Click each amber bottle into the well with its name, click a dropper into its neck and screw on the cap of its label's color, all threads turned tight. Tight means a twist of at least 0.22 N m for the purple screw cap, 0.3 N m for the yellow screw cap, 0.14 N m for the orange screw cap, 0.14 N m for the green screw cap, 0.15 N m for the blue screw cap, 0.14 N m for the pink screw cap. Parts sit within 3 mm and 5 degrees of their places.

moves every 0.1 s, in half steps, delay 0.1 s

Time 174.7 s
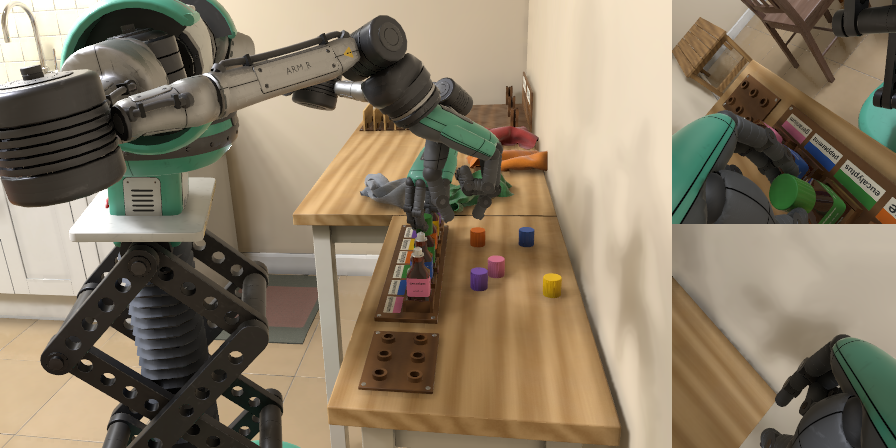C521 R533567435501600500600499509011t515529624i515565626m506544574r490540566l479539560e441527380 L532603523500600499556500583024t515474624i523435625m506435625r490459563l479461557e487554599

L500500500502566500500
L500500500502552500500t499499500i500501500
L500500500502532500500t500499500
Lt500501500i500499500m500499500
Lt500501500i500498500m500498500
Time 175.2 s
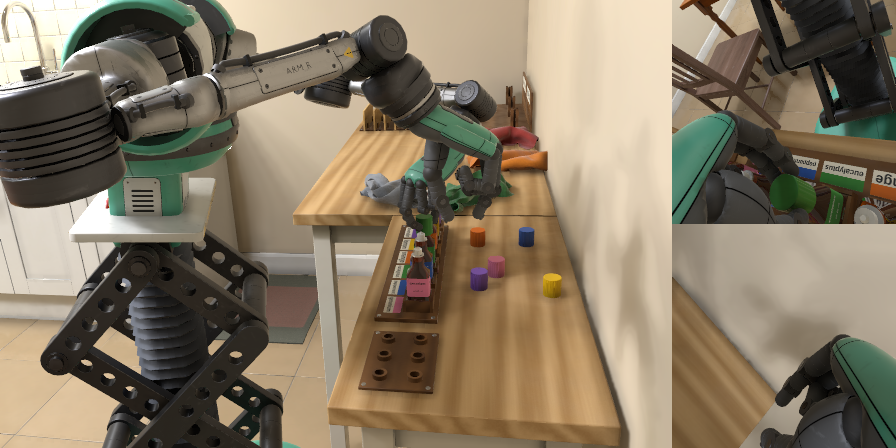C521 R533567435501600500600499509011t515529624i515565626m506544574r490540566l479539560e441527380 L532603523500600500586500550025t515475624i523435625m506435625r490459563l479461557e494551587

L500500500500500500500t499502500i500497500m500497500
Lt500503500i500497500m500497500
Lt500504500i500495500m500494500r500500501l500500501
Lt500503500r500500502
Li500497500l500500502
Li500498500
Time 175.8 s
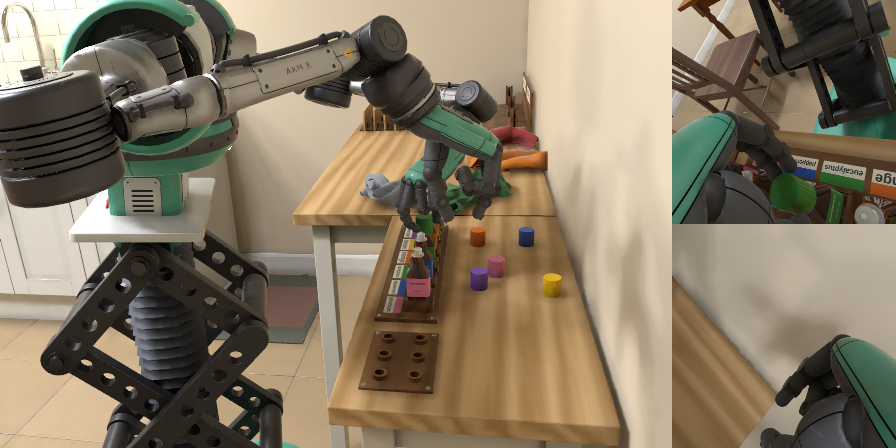C521 R533567435500600500600500509011t515529624i515565626m506544574r490540566l479539560e441527380 L532603523500600500587500550036t515479624i524428625m506428625r490460565l479461558e494551586

L500498502500490500500r500500501
L500498502500472500500
L500496502500448500500
L500496502500426500500e467508565
L500498502500408500500
L500498502500396500500
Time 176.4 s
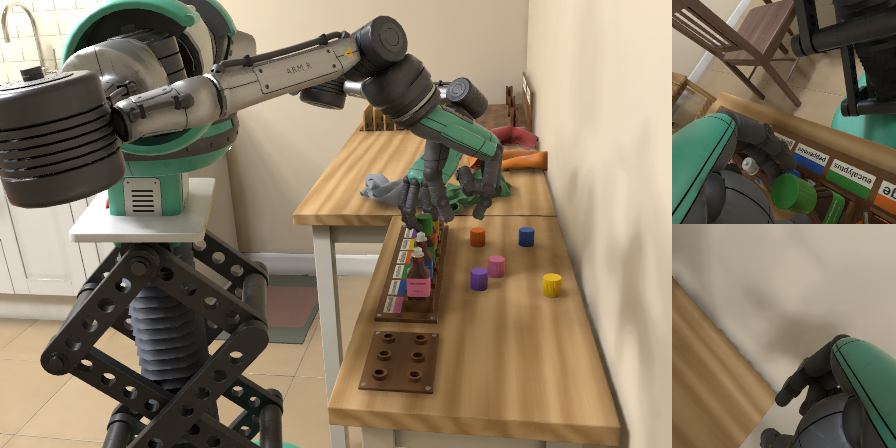C521 R533567435500600500600500509011t515529624i515565626m506544574r490540566l479539560e441527380 L532602523500600501567500575037t515479624i524427625m506427625r490460566l479461559e490552594

L498498502500390498500
L498496500500386498500e442494575
L498498500498388498500
L498500498498390498500e453518535
L498502496498394500500t500495500i500504500m500505500e456548511
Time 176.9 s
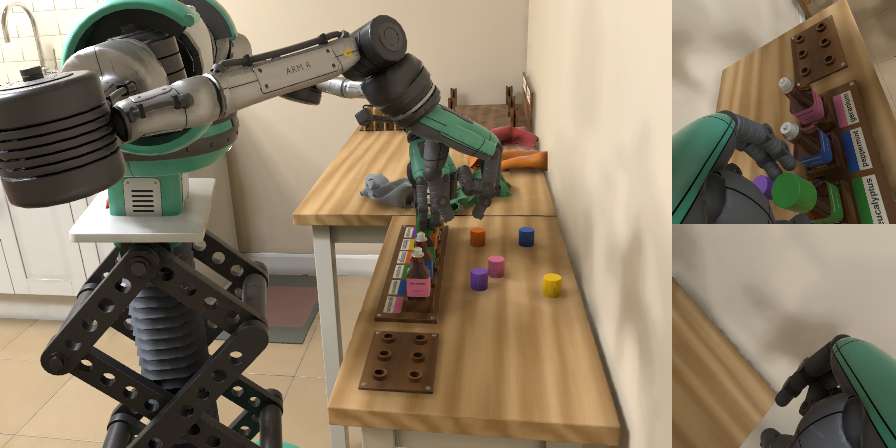C521 R533567435501600500600499509011t515529624i515565626m506544574r490540566l479539560e441527380 L532602523500600501480499598037t515479624i524427625m506427625r490460566l479461559e477552612

L500502496500398498500
L502502498500410498500i500504500m500505500
L502500498500428498500t500496500i500504500m500505500
L502502500500452498500i500504500m500505500
L502502500502476498500t500497500i500504500m500505500
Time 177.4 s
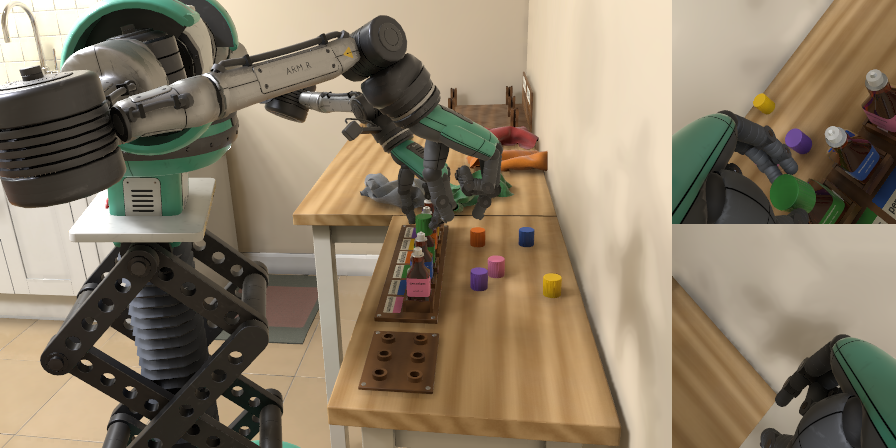C521 R533567435500600500600500509011t515529624i515565626m506544574r490540566l479539560e441527380 L532603523500600499415500553027t515474624i524432625m506433625r490460566l479461559e471562611

L500502500502494500500t501501500i500504500m500500499
Li500504500
Lt501498500i500500499m500502499
L500500500502502500500t500496500m500504500r500500499l500500499
L500500500500508500500r500500498
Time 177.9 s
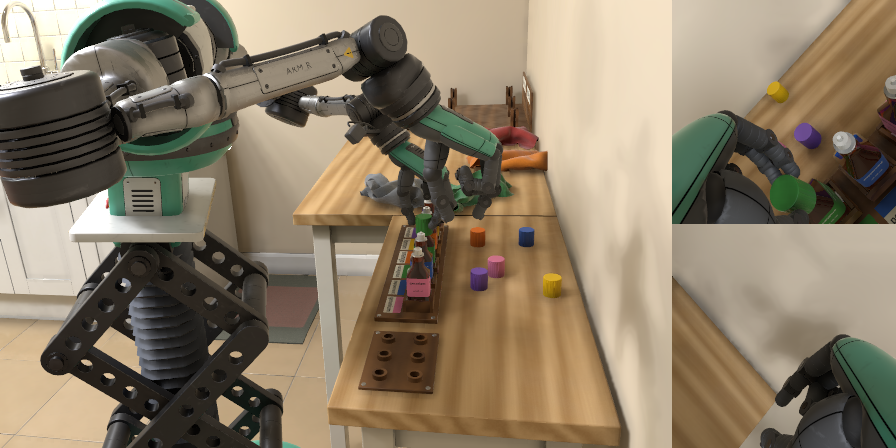C521 R533567435500600500600500509011t515529624i515565626m506544574r490540566l479539560e441527380 L533603523500600500410500544025t515475624i524436625m506434625r490460566l479461559e471563610

L500500500500522500500i500501500l500500498
L500500502500538500500t500497499
L498502500500554500500r500500499
L498502500498564500500
L498500500498570500500
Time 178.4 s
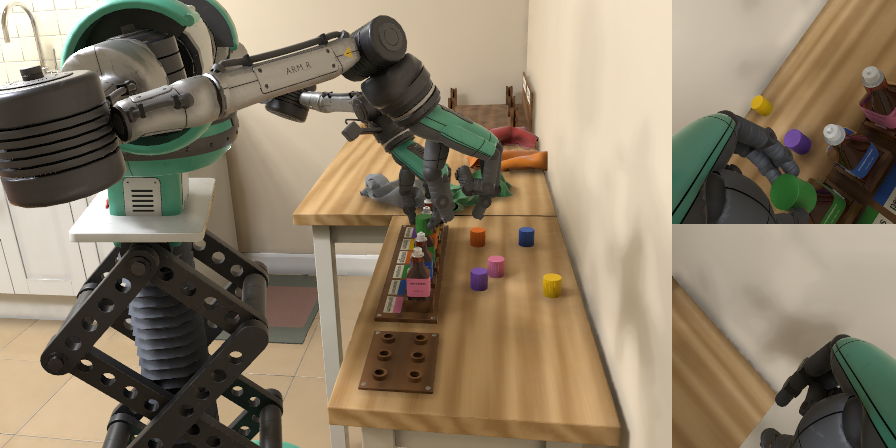C521 R533567435501600500600499509011t515529624i515565626m506544574r490540566l479539560e441527380 L533603523500600501424500565024t515474624i524435625m506436626r490460564l478461557e471561612

L500500500500572500500
L500500500500574500500
L498500500500574500500
L498500500498572500500
L498500500498564502500
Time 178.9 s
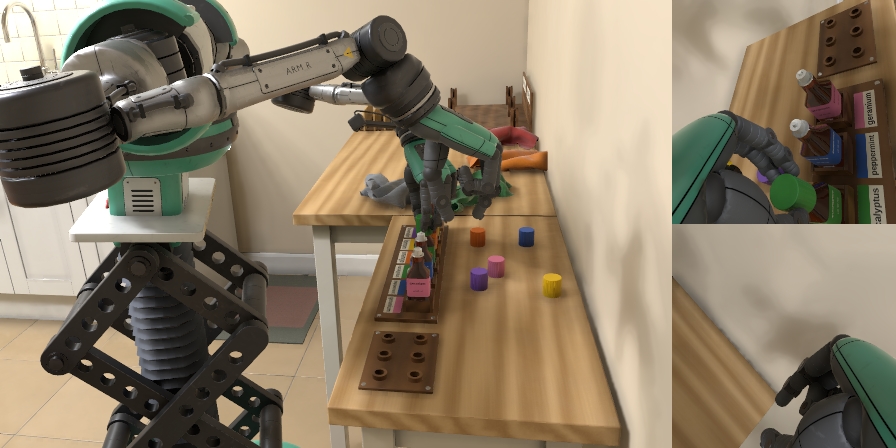C521 R533567435501600500600499509011t515529624i515565626m506544574r490540566l479539560e441527380 L532603523500600501475500597023t515474624i524435625m506436626r490460563l478461557e475557611

L500500500500552502500
L500500500500544500500
L498500500500540500500
L498500500500538500500
L500500500500534500500
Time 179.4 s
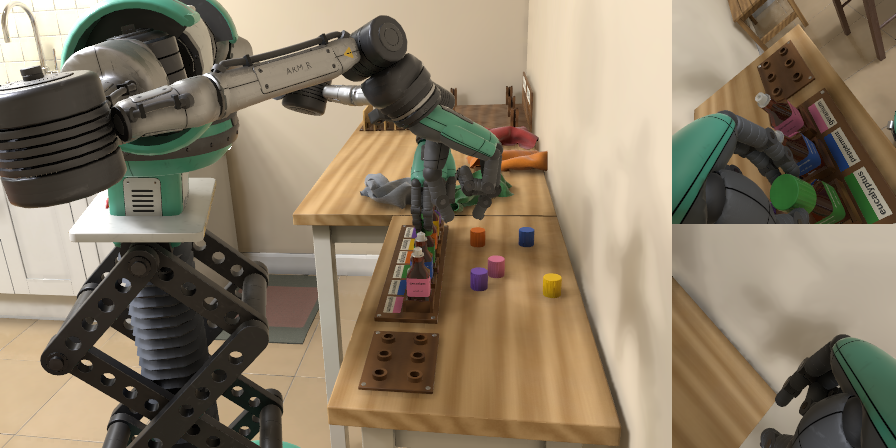C521 R533567435501600500600499509011t515529624i515565626m506544574r490540566l479539560e441527380 L532603523500600500520500598023t515474624i524435625m506436626r490460563l478461557e481557604

L500500502500526500500
L498500500500514500500
hold
hold
L500502502502510500500
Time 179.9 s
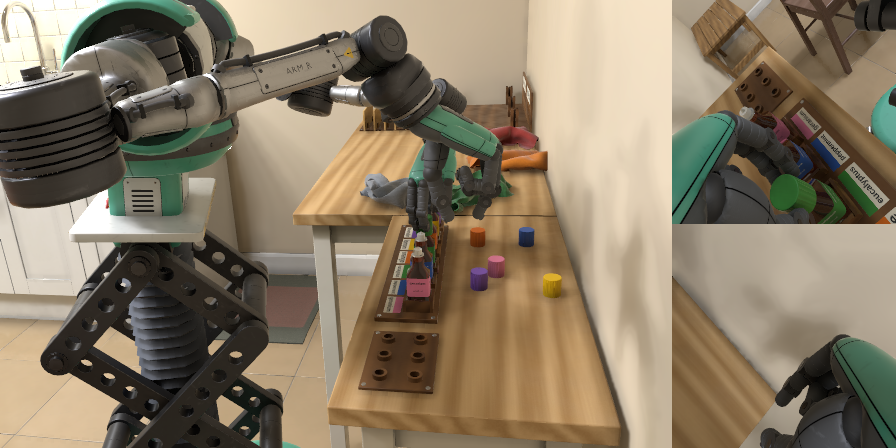C521 R533567435500600500600500509011t515529624i515565626m506544574r490540566l479539560e441527380 L532603523500600500538500592023t515474624i524435625m506436626r490460563l478461557e484557601

L500502502502520500500t499493499i499502500m500503499
L500504502500524500500t499486497i499506499m500507497r500499498l501499498
L500506502500522500500t500480495i499509498m500510496r500500497
L500504500500514500500t499481494l501499498
Lr499500497l500500498
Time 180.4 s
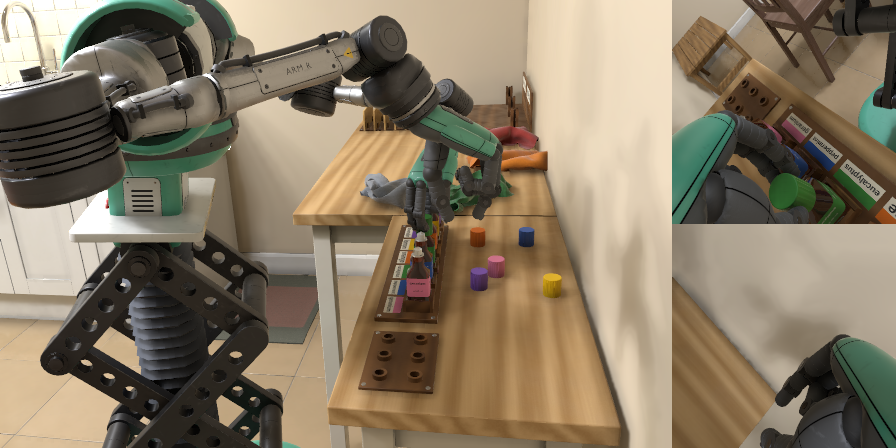C521 R533567435501600500600499509011t515529624i515565626m506544574r490540566l479539560e441527380 L532603523500600500551500586021t516473624i524436625m506437625r490459562l479460556e486557597

L500504502500502500500m500509496l500500498
Lr500499497l500500498
hold
Lr500499498l500499498
L500504500500504500500
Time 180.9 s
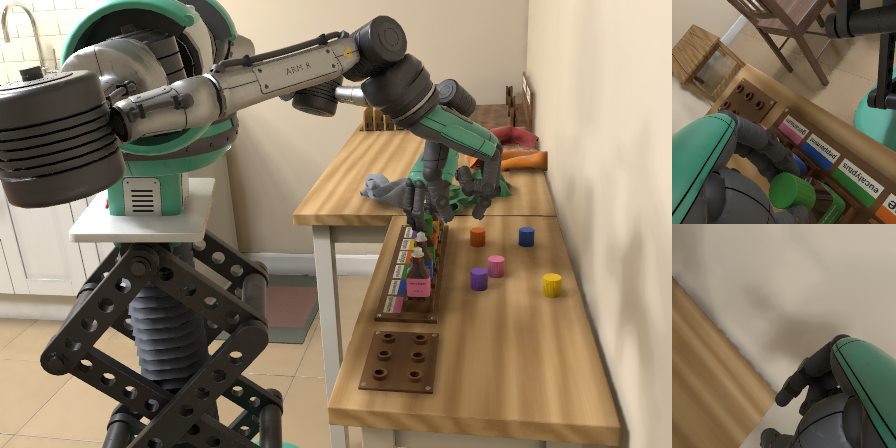C521 R533567435501600500600499509011t515529624i515565626m506544574r490540566l479539560e441527380 L532603523500600500553500585020t516472624i524436625m506437625r490459558l479460553e487556597

L500504500500514500500
L500504500500522500500t498482494r500499499l500499499e514490484
L500504500502524500500
L500504500502520500500
Lt497482495
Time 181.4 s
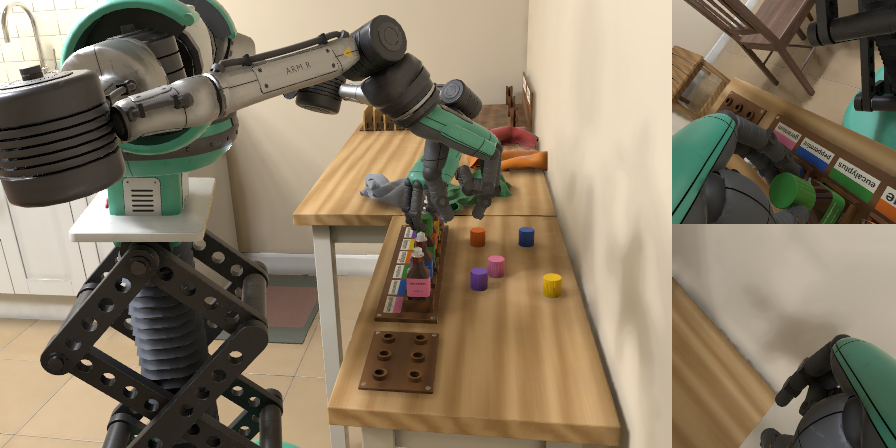C521 R533567435501600500600499509011t515529624i515565626m506544574r490540566l479539560e441527380 L532603523500600500564500576020t516472624i524436625m506437625r490458556l478458551e489555594

hold
hold
L500502500500510500500
L500504500500520500500
L500504500500524500500t495482495r499499499
L500504500500524500500
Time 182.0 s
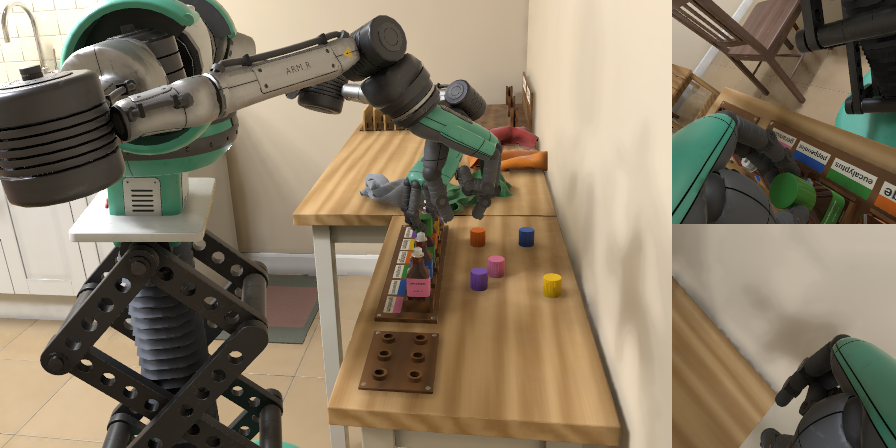C521 R533567435501600500600499509011t515529624i515565626m506544574r490540566l479539560e441527380 L532603523500600500571500570021t517472624i524436625m506437625r490458556l478458551e490554591

L500502500500516500500
hold
hold
Lt494482494
hold
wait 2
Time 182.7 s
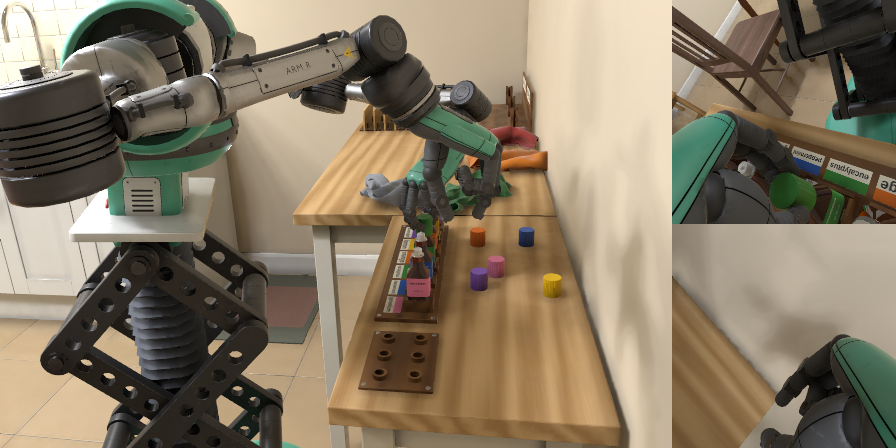C521 R533567435501600500600499509011t515529624i515565626m506544574r490540566l479539560e441527380 L532603522500600500578500563021t517472624i524436625m506438625r489457556l478458551e492554589

Lt493482494
Lt492485495i499507498m501507498
L500502500500498500500t494489497i499505499m501505499
L500502502500494500500t495492498i499504499m501503499
L500502502500492500500t496494498i500503499
L500500502500490500500t496495499i500502499m500502499r500500501l501501501
L500500502500492500500t497496499r500501502
